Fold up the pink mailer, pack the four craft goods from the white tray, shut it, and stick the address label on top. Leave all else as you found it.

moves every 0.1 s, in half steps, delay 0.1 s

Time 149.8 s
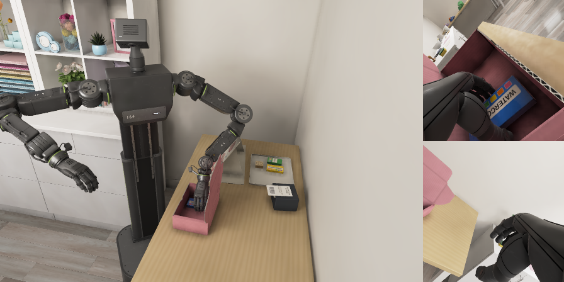C530 R400663444531594487587466464050t513508604i518570605m504571605r490571602l477572591e308619503 L492743514505600501525498597064t512499605i518423606m503423606r489422603l477423591e541651574

hold
L500500500
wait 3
L499476502m500499499e508482494
L499450502
L499414502
L497386500500500503500t500503500i500496500m500497500r501497499l499495498
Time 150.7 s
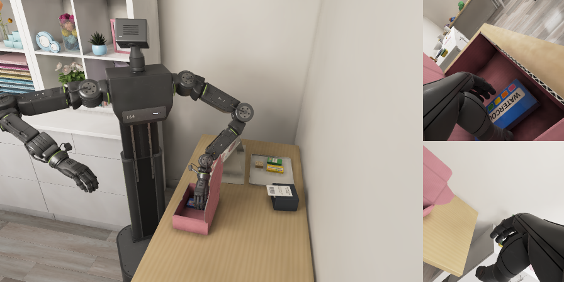C530 R400663444531594487587466464050t513508604i518570605m504571605r490571602l477572591e308619503 L492739514506600501524498597064t512499605i518423606m503422605r489422603l477424591e542649574

L492364493501500508500
L482352484500502518500l499495498
L464348466499506534500r500499500e523422507
L450346451500506548500m500499500e516426490
L443346437500506558500e514428481
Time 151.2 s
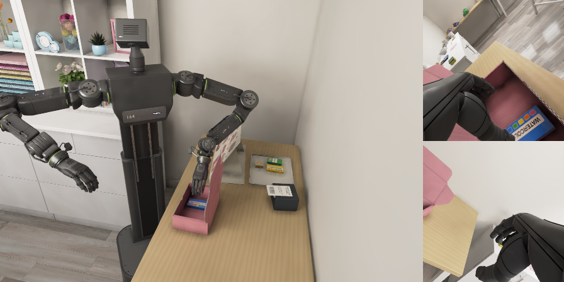C530 R400663444531594487587466464050t513508604i518570605m504571605r490571602l477572591e308619503 L489712511495600501526500597070t512502605i518419606m503420605r490419602l477419590e547636578

L444346433501502559500
L460346436504496554500
L483344443507486543500
L513344455513476530500
L539346465520466517500
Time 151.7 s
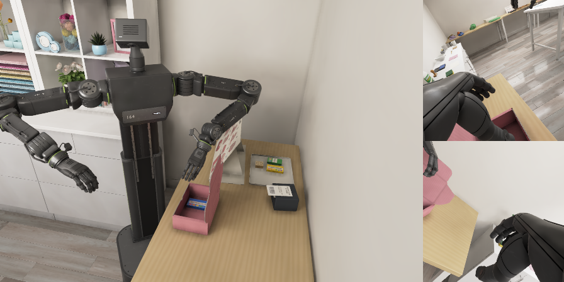C530 R400663444531594487587466464050t513508604i518570605m504571605r490571602l477572591e308619503 L480682498461592503522506597071t512502605i518419606m503419605r490419602l477419589e549622574

L567350478526458504500e502436528
L589360490529450494500e499436531
L606380503530442489500e500450543
L620404515529438491500
L635438528525432495500
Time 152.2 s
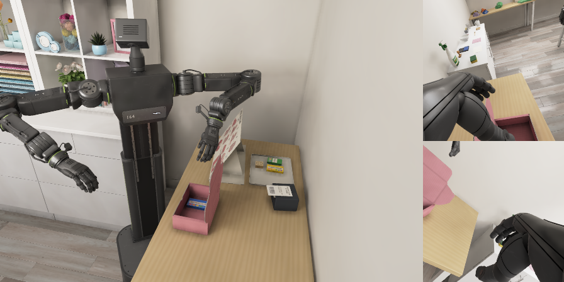C530 R400663444531594487587466464050t513508604i518570605m504571605r490571602l477572591e308619503 L495655494459591506491490599071t512502605i518419606m503419605r490419602l477419589e550610579

L647470541520428499500
L657504555514424502500
L663530565509420505500
L668546572508418507500
L671554575505416507500
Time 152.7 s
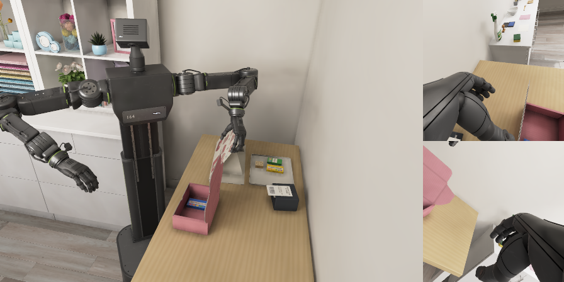C530 R400663444531594487587466464050t513508604i518570605m504571605r490571602l477572591e308619503 L524651502457590495446479581071t512502605i518419606m503419605r490419602l477419589e548612595

L671558575505416507500
L670560576505416507500
L666562581505416507500e477522551
L659564586506416505500e479522540
L647572594508414507500
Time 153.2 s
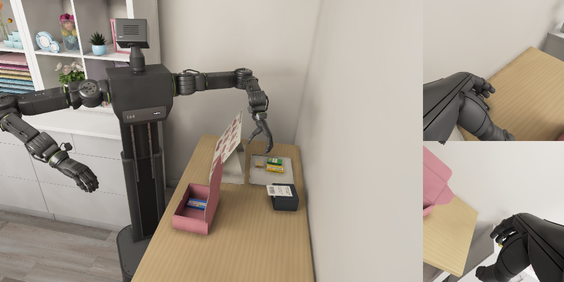C530 R400663444531594487587466464050t513508604i518570605m504571605r490571602l477572591e308619503 L556662515460588474413472540071t512502605i518419606m503419605r490419602l477419589e543618611

L632578602508414507500
L613588614510412506500
L598594625510412506500
L584602635513412506500
L575606642513412506500
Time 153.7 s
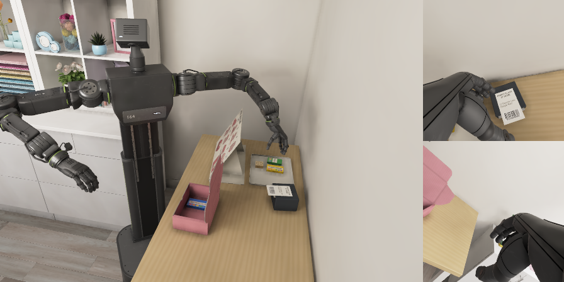C530 R400663444531594487587466464050t513508604i518570605m504571605r490571602l477572591e308619503 L581677534474587459407465485071t512502605i518419606m503419605r490419602l477419589e540621618

L567610646515412508500e491508513
L562610647518412507500
L555608647524414505500
L547606644533420505500
L536600638547426504500
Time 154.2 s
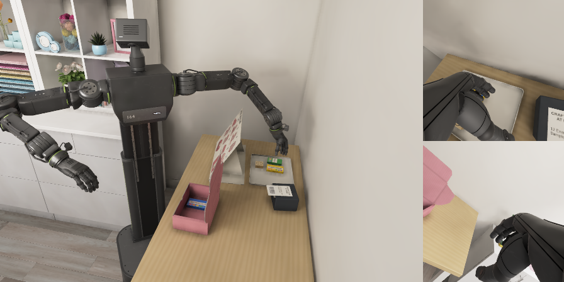C530 R400663444531594487587466464050t513508604i518570605m504571605r490571602l477572591e308619503 L594698561493591459434465433071t512502605i518419606m503419605r490419602l477419589e538622620

L526598634559432506500
L518594625566440507500
L513592615566448507500e542532361
L507592586554462505500e527556372
L501590557536476502500
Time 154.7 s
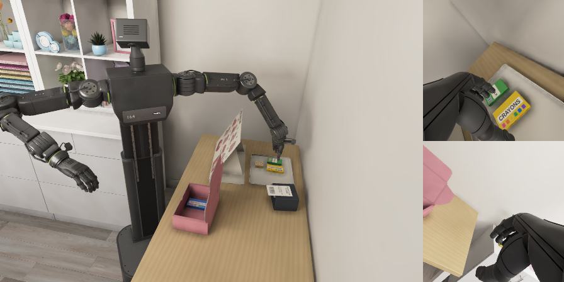C530 R400663444531594487587467464050t513508604i518570605m504571605r490571602l477572591e308619503 L600718586499600493471493405071t512502605i518419606m503419605r490419602l477419589e546621602

L495570530520488501500
hold
L496516507
hold
hold
